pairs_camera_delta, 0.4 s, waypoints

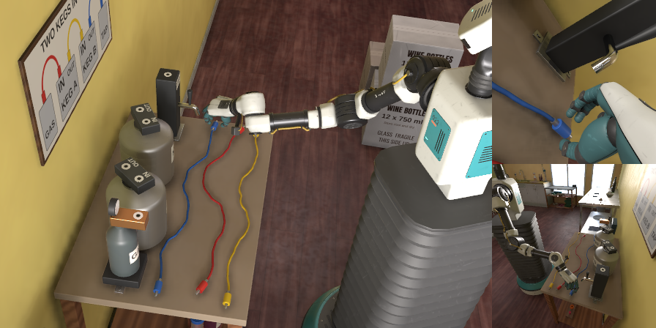R -103 -146 2138, -12 37 92, -93 -37 3, 32, tips 15 23 124, 24 70 125, 6 71 125, -10 40 66, -21 39 60. Base. Camera 2163, 7 -73 -69

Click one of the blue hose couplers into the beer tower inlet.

position x=-7 y=+14 z=+15 rotation rx=+0.0 ry=-0.3 rz=+0.0 grip=-13 thumb thumb_x=+0 thumb_y=+7 thumb_z=+0 index index_x=+0 index_y=-7 index_z=+0 middle middle_x=+0 middle_y=-7 middle_z=+0 ring ring_x=+0 ring_y=+0 ring_z=+1 little little_x=+0 little_y=+0 little_z=+1 | base forward=+0 left=+0 turn_left=+0.0
